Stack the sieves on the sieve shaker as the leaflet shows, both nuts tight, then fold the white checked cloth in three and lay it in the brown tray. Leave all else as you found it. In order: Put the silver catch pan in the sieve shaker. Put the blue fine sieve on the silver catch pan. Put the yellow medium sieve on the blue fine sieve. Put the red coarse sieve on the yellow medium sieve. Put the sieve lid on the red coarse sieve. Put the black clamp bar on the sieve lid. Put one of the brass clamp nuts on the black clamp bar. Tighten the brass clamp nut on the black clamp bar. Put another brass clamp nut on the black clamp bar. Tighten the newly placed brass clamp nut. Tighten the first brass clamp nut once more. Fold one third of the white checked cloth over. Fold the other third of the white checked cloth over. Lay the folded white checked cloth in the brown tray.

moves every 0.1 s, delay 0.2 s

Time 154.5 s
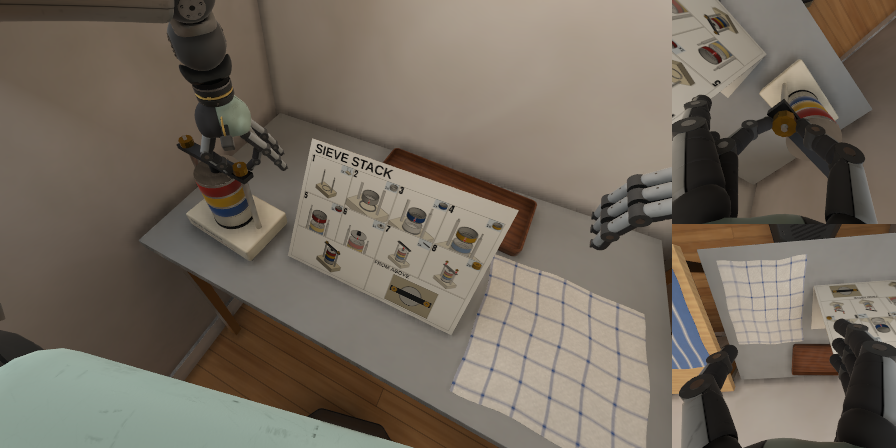C553 R599577300500600500411500546112t500435645i523564647m500564647r477564647e634502234 L457610371500600499401500486024t500522644i523415642m500481646r477416643e408518318

L501499498501558500500i500502501r500502501e502499500
L501499498500558499500
L501499497500559499500e500503502
L501499497501557500500m500521492r500502500
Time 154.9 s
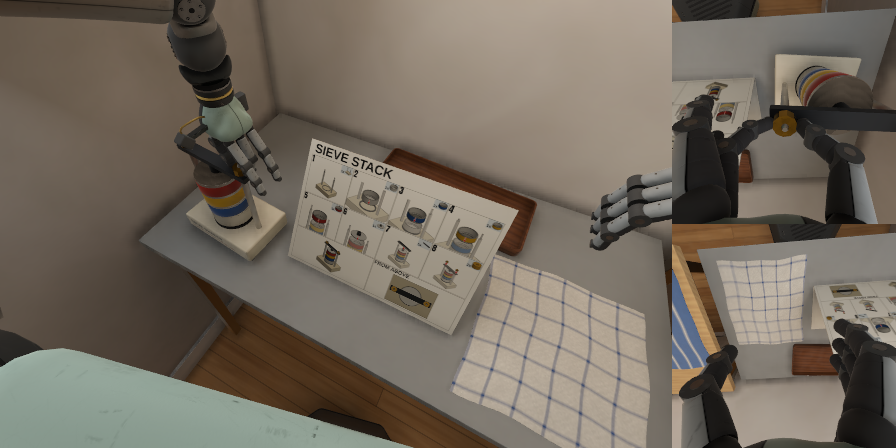C553 R599577300500600500411500546112t500435645i523564647m500564647r477564647e634502234 L456610371500600500426500567024t500522645i523417643m500481646r477420644e408515318

L501499497501558500500e501502502
L501499497500558500500
L501499498500557500500t500485494i500501500m500519492r500501500
L501499498500558500500t500485495e501503502
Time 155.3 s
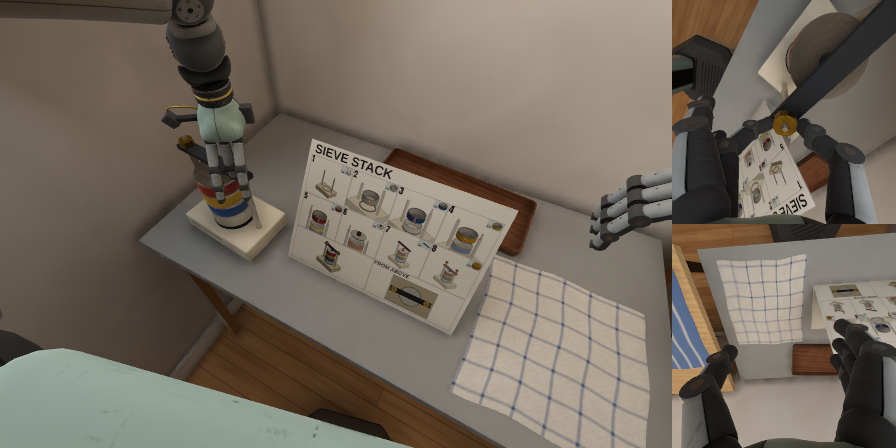C553 R599578300500600500411500546112t500435645i523564647m500564647r477564647e634502234 L456610370500600500503500600023t500523645i523418644m500482646r477422645e408516317

L501499497500558499500t500486495i500502501m500519493
L501499498500559499500i500503501e501502501
L501499498501558500500
L501499497501558500500
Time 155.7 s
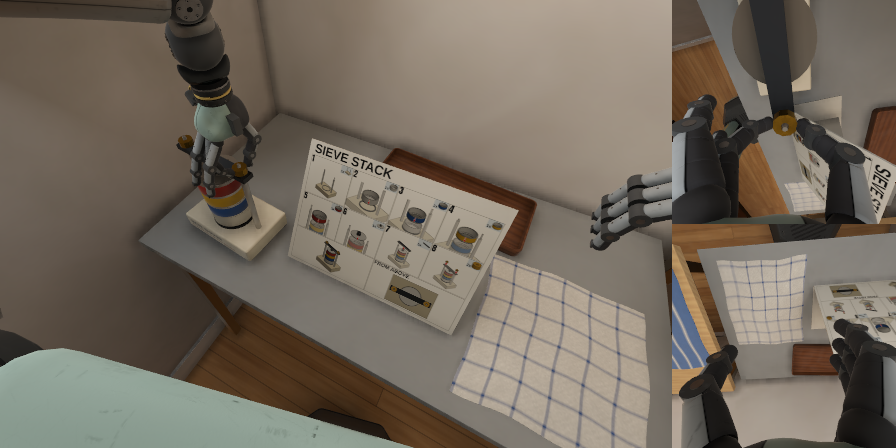C553 R599577300500600500411500546112t500435645i523564647m500564647r477564647e634502234 L456610371500600500579500562024t500523645i523419644m500481646r477423645e408516317

L501499498500557500500e501503503
L501499498500558500500t500489497m500514495
L500499498500557499500t500497499m500505498
L501499498501550499500t500501500m500501500
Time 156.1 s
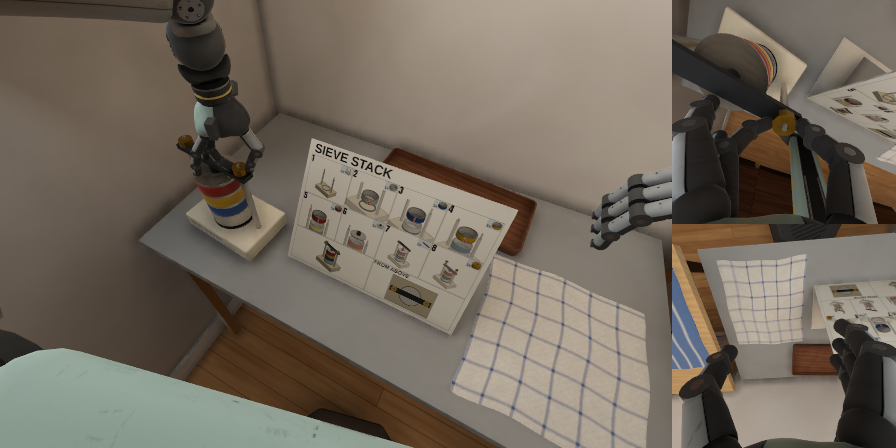C553 R598577300500600500411500546112t500435645i523564647m500564647r477564647e633502234 L456610371500600500599500490024t500522645i523422645m500480647r477423645e408515318

L500499497500511500500t500501500m500501500
L500499497500467500500t500501500m500501500
L499500498500445500500t500502500m500501499
L499500499499442500500t500504500i500497499m500498499r500497499
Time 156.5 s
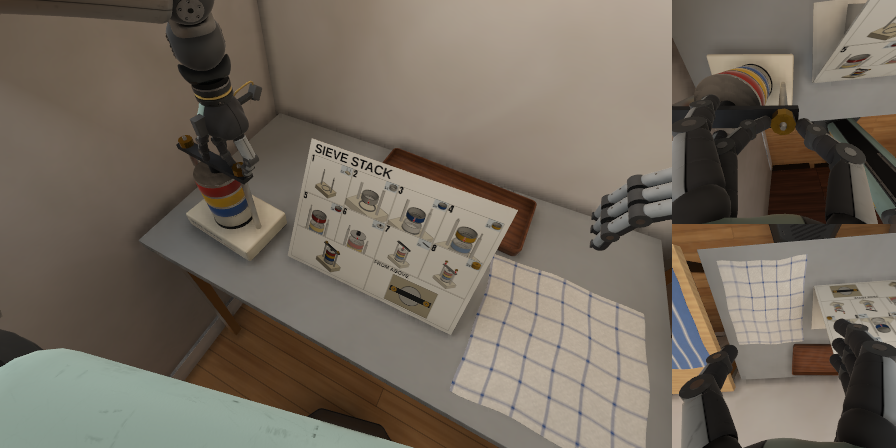C553 R598577300500600500411500546112t500435645i523564647m500564647r477564647e633502234 L456610371500600500578500438027t500523645i523422645m500478647r477423645e409514317

L500499498499442500500t500504500m500496499e499507503
L500499498500443500500t500503500i500496498r500496498
L500499498500443501500i500488493r500488494
L500499499499443500500i500486492r500483490
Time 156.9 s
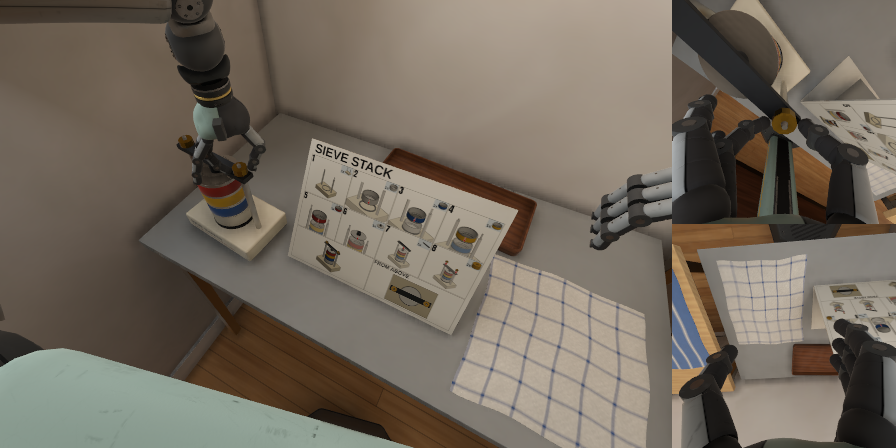C553 R599577300500600500411500546112t500435645i523564647m500564647r477564647e634502234 L456610371500600500598500517032t500526645i523419644m500476646r477421644e407519318

L500499499499443500500i500485490e500506503
L500500499499442500500i500489492r500488491e504497501
L501499499500443501500i500495496r500492494
L501498498500442501500i500496497e501503502
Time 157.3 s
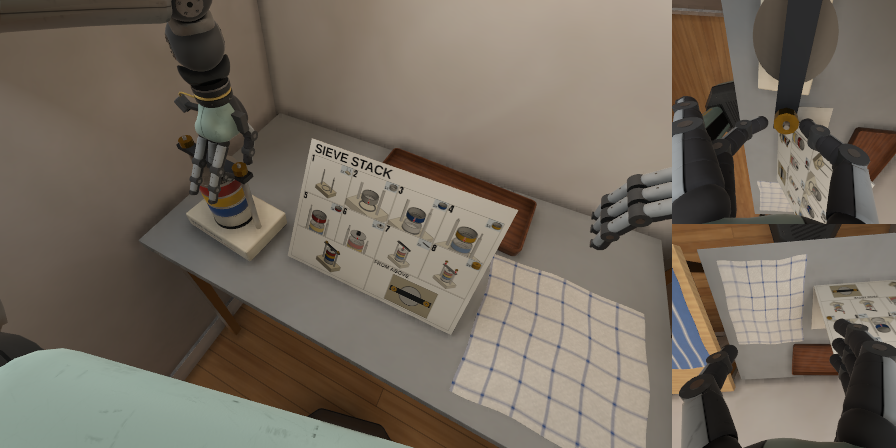C553 R599577300500600500411500546112t500435645i523564647m500564647r477564647e634502234 L456610370500600500541500591036t500527645i523403635m500474646r477405635e405522319

L500499498500442500500i500496496r500498498e502499501
L500500500500442500500r500499499e503498501
L500499500499443500500i500496497
L500499499499443500500r500497497e502500501
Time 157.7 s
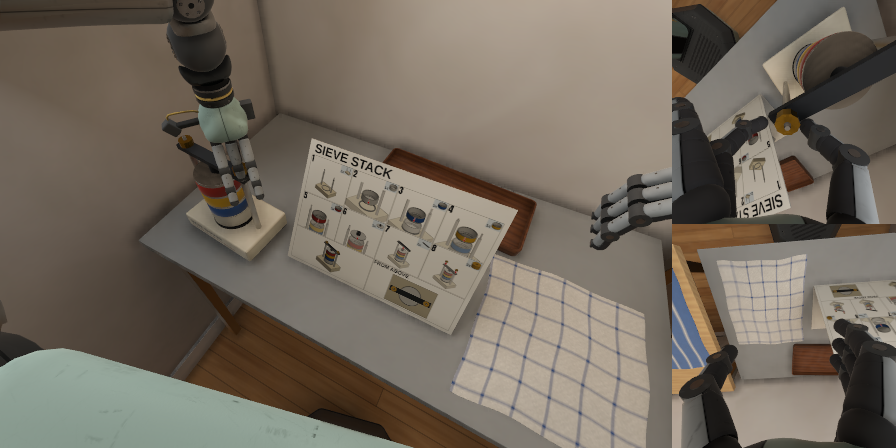C553 R598577300500600500411500546112t500435645i523564647m500564647r477564647e633502234 L457610370500600500456500590036t500528645i523401632m500474646r477399631e406521319

L500500499500443500500e503496500
L500499499500443500500i500499499
L500499499500443500500e503500502
L499499500499442500500e504497501
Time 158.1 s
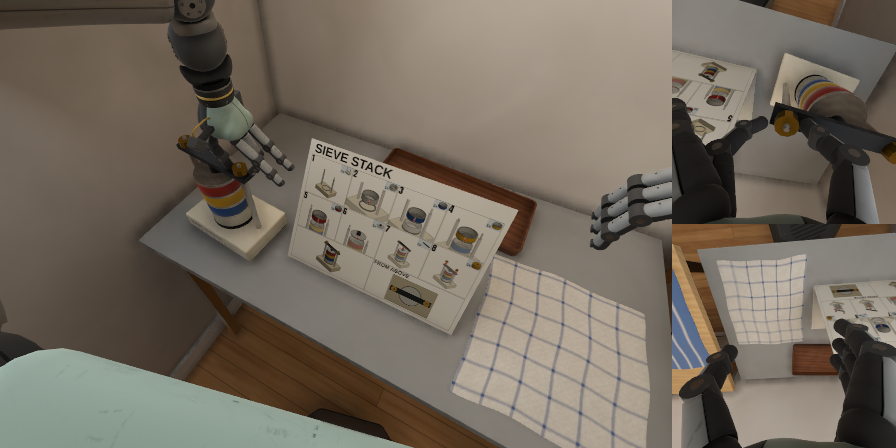C553 R598577300500600500411500546112t500435645i523564647m500564647r477564647e633502234 L457610371500600500403500525036t500528645i523397629m500474646r477400631e406521319

L499499500499443500500
L499500499500443500500e502502502
L499500499500442500500e503498501
L500498499500443500500t500499500m500501500r500498498
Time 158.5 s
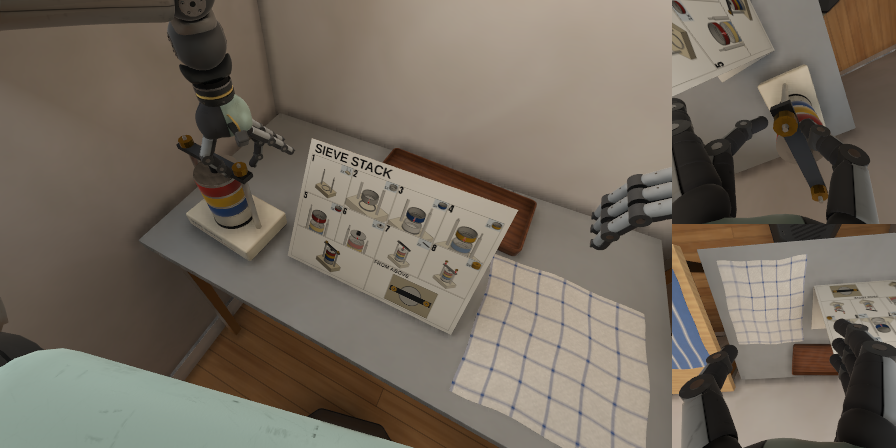C553 R598577300500600500411500546112t500435645i523564647m500564647r477564647e633502235 L457610371500600500419500442036t500528645i523397629m500474646r477400631e406522320

L499499499500443500500t500495500m500504500
L499500499499446500500e500506503
L499499499499467500500t500495500m500504500
L500499499500489500500t500496500m500504500r500497497
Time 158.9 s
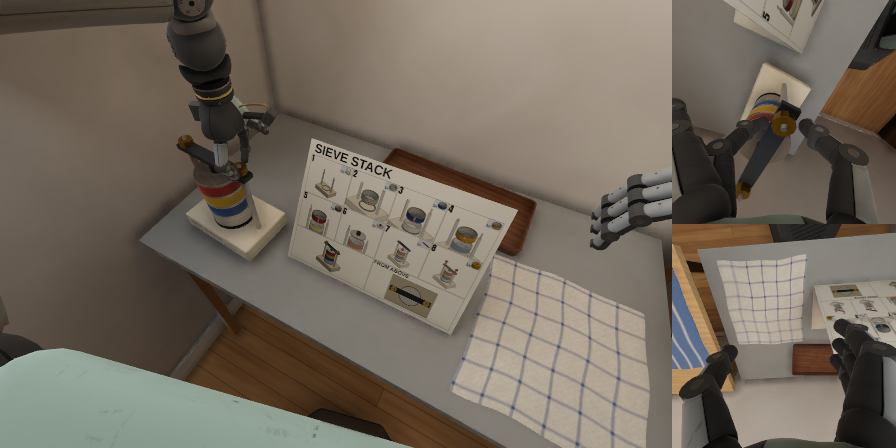C553 R598577300500600500411500546112t500435645i523564647m500564647r477564647e633502235 L457610371500600500481500402034t500527645i523397629m500475646r477400632e405523320

Lt500499500m500501500
Lt500494498i500502502m500509497r500498498
L500499499500504500500t500488496i500506505m500517494r500501501
L500499499500524500500t500484494m500523491r500504503
